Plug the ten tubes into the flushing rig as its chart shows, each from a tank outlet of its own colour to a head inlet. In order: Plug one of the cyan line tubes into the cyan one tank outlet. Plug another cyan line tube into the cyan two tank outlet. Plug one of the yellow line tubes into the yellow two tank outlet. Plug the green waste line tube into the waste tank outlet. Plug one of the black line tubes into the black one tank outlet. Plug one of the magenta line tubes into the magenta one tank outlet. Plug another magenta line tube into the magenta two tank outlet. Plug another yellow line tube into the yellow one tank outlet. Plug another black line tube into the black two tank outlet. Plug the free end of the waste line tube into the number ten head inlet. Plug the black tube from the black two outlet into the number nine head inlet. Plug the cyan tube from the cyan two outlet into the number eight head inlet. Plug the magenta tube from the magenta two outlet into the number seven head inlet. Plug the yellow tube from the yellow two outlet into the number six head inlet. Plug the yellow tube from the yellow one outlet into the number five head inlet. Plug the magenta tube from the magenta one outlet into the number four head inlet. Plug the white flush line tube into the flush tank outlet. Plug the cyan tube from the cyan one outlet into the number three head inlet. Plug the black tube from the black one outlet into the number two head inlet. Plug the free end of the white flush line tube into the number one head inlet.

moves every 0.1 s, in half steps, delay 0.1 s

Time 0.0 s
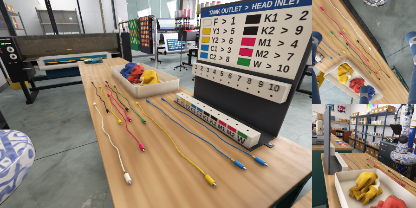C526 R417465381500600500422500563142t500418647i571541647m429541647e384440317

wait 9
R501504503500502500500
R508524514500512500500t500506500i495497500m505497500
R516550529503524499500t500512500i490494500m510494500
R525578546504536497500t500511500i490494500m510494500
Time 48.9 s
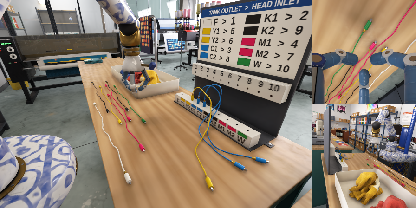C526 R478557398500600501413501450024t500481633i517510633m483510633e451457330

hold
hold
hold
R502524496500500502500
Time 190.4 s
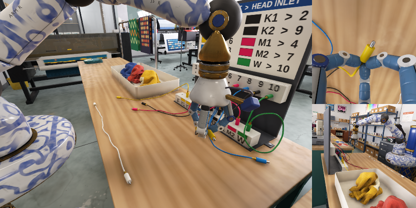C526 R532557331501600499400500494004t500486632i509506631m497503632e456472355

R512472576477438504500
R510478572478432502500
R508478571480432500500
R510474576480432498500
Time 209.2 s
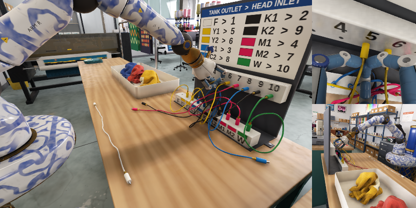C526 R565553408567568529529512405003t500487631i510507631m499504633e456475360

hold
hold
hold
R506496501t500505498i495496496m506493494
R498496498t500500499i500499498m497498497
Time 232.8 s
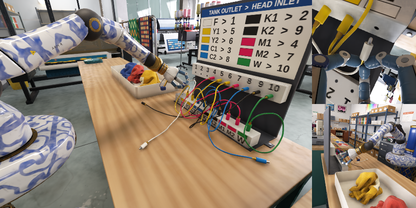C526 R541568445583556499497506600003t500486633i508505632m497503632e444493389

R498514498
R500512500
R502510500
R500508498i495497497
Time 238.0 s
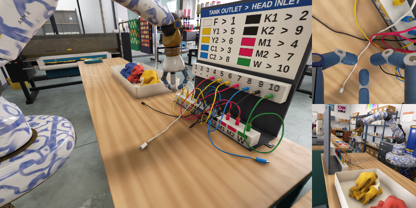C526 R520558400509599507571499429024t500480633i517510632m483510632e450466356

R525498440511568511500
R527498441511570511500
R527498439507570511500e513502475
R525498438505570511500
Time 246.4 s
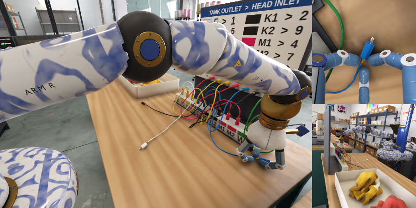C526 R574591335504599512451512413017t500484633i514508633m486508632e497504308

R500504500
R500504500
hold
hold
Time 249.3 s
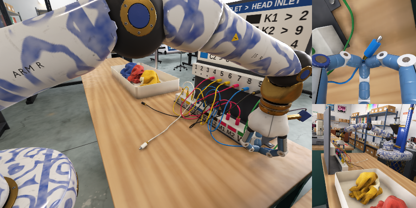C526 R573579336509599511459514410002t500488633i510506632m498502633e492492308

R405444564490458465500t500504497i496498497
R396450567490456465500t500505497i495497497m506495495
R398452566490456465500t500506497i494497497m507495494
R403454564491458467500
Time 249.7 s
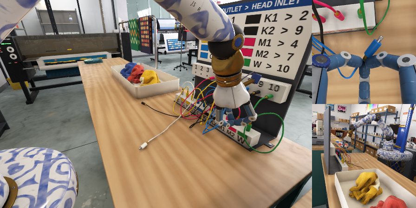C526 R556564349532594512493515401001t500488633i509505631m498502633e470464313

R413460557493464471500t500504498i497498498m505496496
R435470543494472479500t500503498i498498499
R461482526495482487500
R483494512
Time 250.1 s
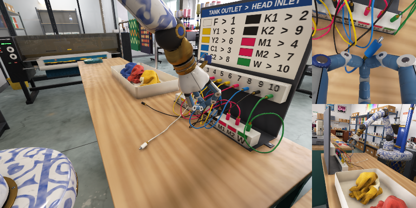C526 R538555361548586518522508403001t500488633i509505632m498503633e451453316

hold
hold
hold
hold
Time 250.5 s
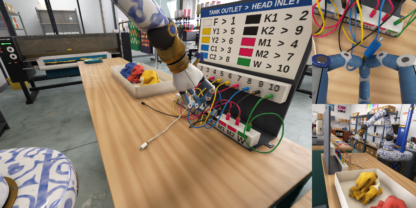C526 R536554363549585519525507403001t500488633i509505632m498503633e449452316

hold
B500502500
B500505500
B500506500
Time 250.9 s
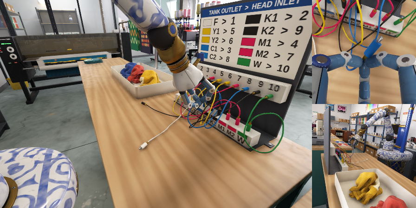C526 R536554363549585519525507403001t500488633i510505632m498503633e449452316

B500507500
B500508500
B500509500
B500510500
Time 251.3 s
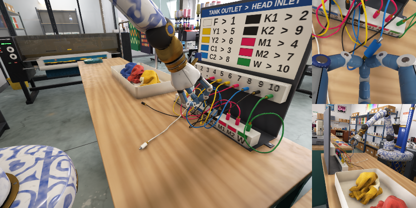C526 R535554365549585519525507403001t500488633i510505632m498503633e448452319

B501511500
B501511500
B500510500
B500509500
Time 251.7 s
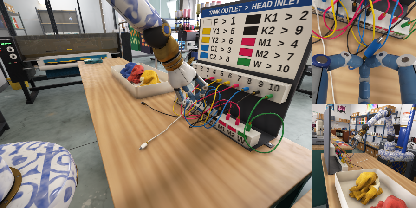C526 R533554370549585519525507403001t500488633i510505632m498503633e446452323

R500498498 B500509500
B500509500
B500508500
B500506500
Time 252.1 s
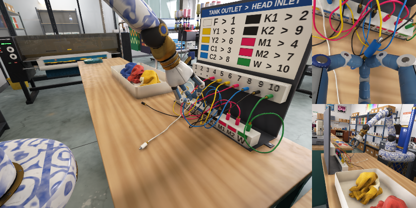C526 R531554373549585519525507403001t500488633i510505632m498503633e444452326

B500504500
B500503500
hold
B500505500
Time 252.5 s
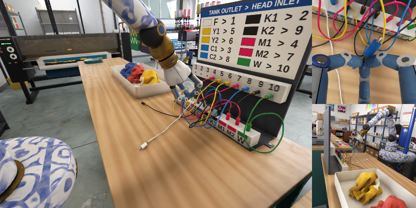C526 R530554375549585519525507403001t500488633i510505632m498503633e443452328

B500514500
B501525500
B501534500
B501541500
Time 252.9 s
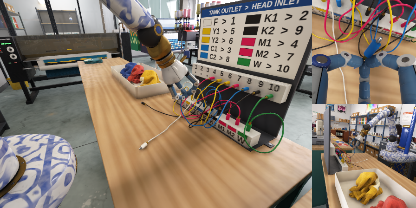C526 R527554380549585519525507403001t500488633i510505632m498503633e440452333

B501545500
B501544500
Rm505496496 B500542499
Rt500504498i497498498 B500535500
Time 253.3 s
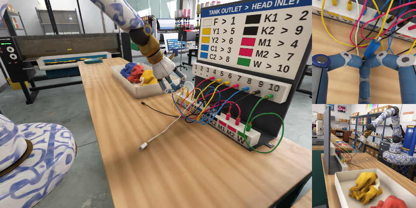C526 R519554396549585519525507403001t500488633i510505632m498503633e432452350

B501527500
Ri496498498 B501516500
Rt500504497
Ri496498497m506495495
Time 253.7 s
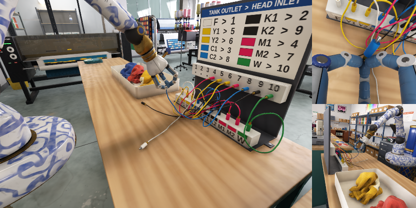C526 R513554406549585518525506403001t500488633i510505632m498503634e426452360

Rt500505497
hold
Ri496498497
hold
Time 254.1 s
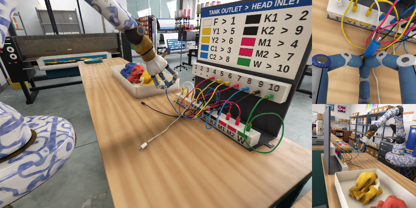C526 R513554406549585519525507403001t500489633i509505632m498503634e426452360

Ri495497497m507495494
hold
hold
R527498513
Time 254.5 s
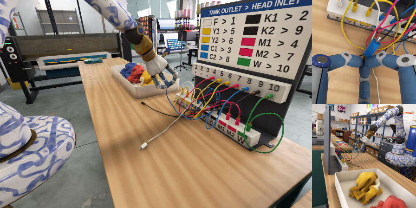C526 R513554406549585519525507403001t500489633i509505632m498503633e426452360

R557498528498500498500
R588500543
R605500553498500498500t500506496i494497496m508494493
R613510554t500507496
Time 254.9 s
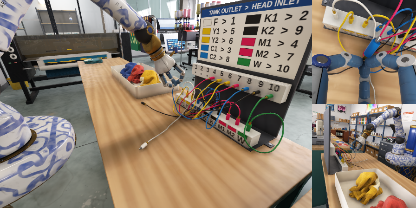C526 R524554412550585518525505403001t500489633i509505632m498503633e433458364

R607522554502502498500t500507495i493496495m509494492
R586524543504502498500
R557520530
R531510515
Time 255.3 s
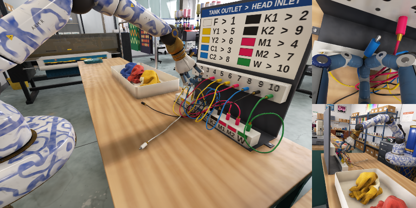C526 R546558423549585517524505403001t500489633i509505632m498503633e449476371

Rt500506496i494497496m508494493
Rt500504497i496498497m506495495
R500498500t500504498i497498498m505496496
hold
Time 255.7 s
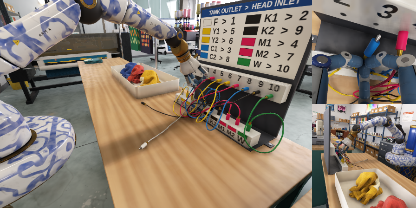C526 R550559424550585518524506403001t500489633i509505632m498503633e452481372

hold
hold
R478498484
R453498467498498500500
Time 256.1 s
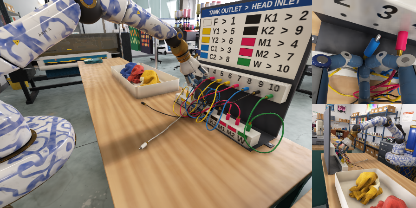C526 R550559425550585518524506403001t500489633i509505632m498503634e452481372

R438496457488484499500
R438496457476470499500t500504497i496498498m506495495
R447498464464458498500t500505496i495497497m507495494
R461498474456450497500t500506496i494497496e487478487
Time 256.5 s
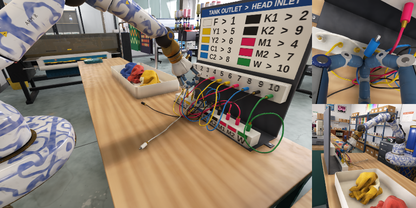C526 R538559417549585516535498406001t500489633i509505632m498503634e445469368

R470500479454446497500m508494493
R472498479454446497500t500507495i493496495m509493492
R470498481456446499500
R470498481456446499500i492496495m510493492
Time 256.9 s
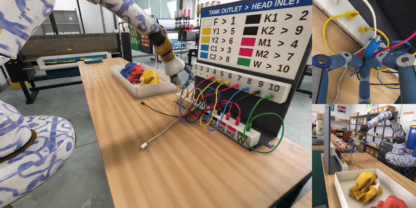C526 R531559411547588507566470432001t500489633i509505632m498503634e442465366

R470498479458444502500
R468498479459444506500
R470500479461444508500
R468506479461442510500
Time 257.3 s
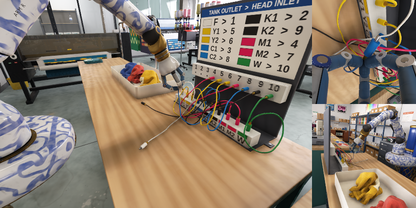C526 R524558407545589499586456476000t500489633i509505632m497502634e439462364

R470514481464442514500
R470524483468440517500
R472532483474440521500
R470532483475440524500
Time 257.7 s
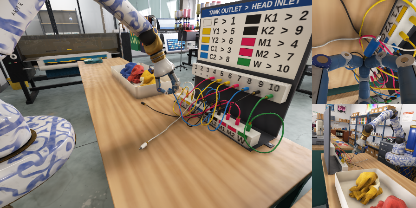C526 R517561402539592494589464527000t500489633i509505632m497502634e440460360

R470532483477438526500
R470532483481438526500
R470536481487438529500
R468538481493438531500e543520456
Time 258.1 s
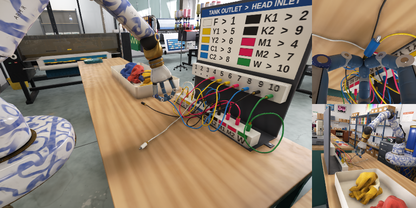C526 R510568399525597493572487569000t500489633i509505632m497502634e446462356

R470544481501438532500
R472548481505442529500
R477552486504464521500
R483552490501486508500
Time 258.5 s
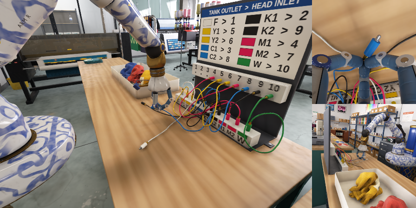C526 R503578395505600498535500594000t500489633i509505632m497502634e455467347

R492548497t500507496i494497496m509494493
R498540498t500506496m508495493
R500532498t500505497i495497497m507495494
R500524500t500504498i497498498m506496496
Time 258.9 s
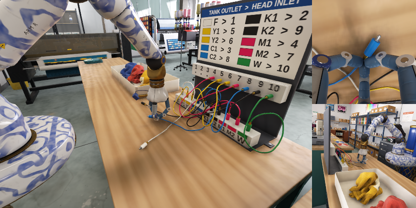C526 R501588393502600499529501596000t500489633i509505632m497502634e459472347

Rm506496495
R500504500t500504497
hold
hold
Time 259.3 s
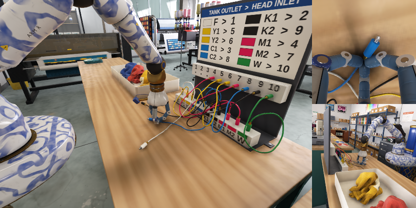C526 R501591393502600499529501596001t500489634i509505632m497502634e460474348

hold
Rt500502498i499500498m502498496
Rt500496499i504502500m493503498
Rt500492499i507504500m487507498
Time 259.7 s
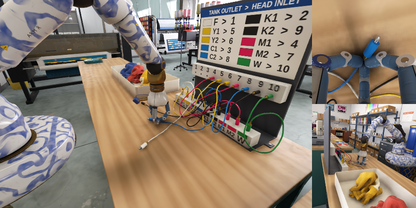C526 R501591393502600499529501596001t500489633i509505632m497503634e460474348

Rt500492500i507504501m486507500
hold
hold
Rm499501500
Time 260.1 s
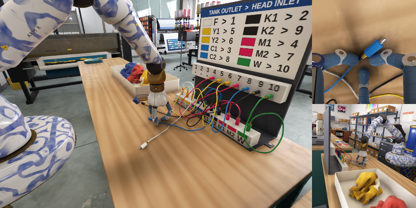C526 R501591393502600499529501596022t500481633i516509633m484509632e460474348

R500498500
R498490500
R496478500502500500500
R490462501502498502500
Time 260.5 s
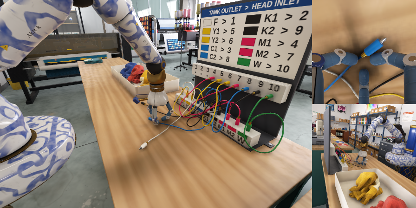C526 R501590393502600499530501596024t500480633i517510633m483510633e460473348

R485450504502494502500
R483450504502494502500
R485460504500494504500
R492476501
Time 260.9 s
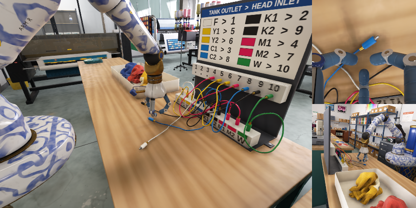C526 R498581394501600501527499596024t500480633i517510633m483510633e456468345

R496492502500498502500
hold
hold
R500510498500514500500
